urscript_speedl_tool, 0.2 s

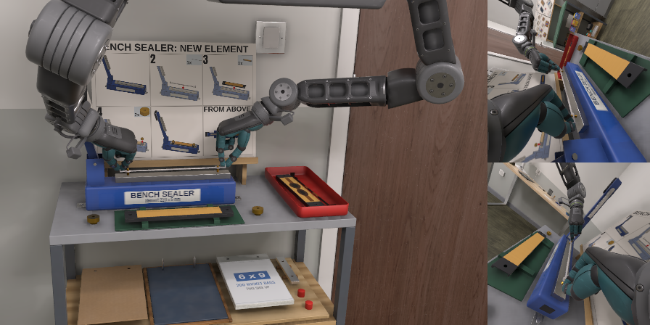R -27 404 1309, -21 98 7, -97 -19 -14, 0, tips 16 43 123, 17 54 126, 6 45 63, -10 43 56. L -279 406 1245, -16 79 59, -95 5 -32, 0, tips 15 -42 124, 16 -53 126, 7 -45 63, -11 -43 56. Base. Camera 504, 1 29 96, 100 -4 0

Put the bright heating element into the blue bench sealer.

speedl(in_tool([0.003, -0.001, 0.009, 0.00, 0.00, 0.00]), a=5) # right
rq_move(255) # right
set_thumb([0.000, 0.000, 0.000]) # right
set_index([0.000, 0.000, 0.000]) # right
set_middle([0.000, 0.000, 0.000]) # right
set_ring([0.000, 0.000, 0.000]) # right
speedl(in_tool([0.005, -0.001, 0.008, 0.00, 0.00, 0.00]), a=5) # left
rq_move(255) # left
set_thumb([0.000, 0.000, 0.000]) # left
set_index([0.000, 0.000, 0.000]) # left
set_middle([0.000, 0.000, 0.000]) # left
set_ring([0.000, 0.000, 0.000]) # left
set_base([0.000, 0.000, 0.00])
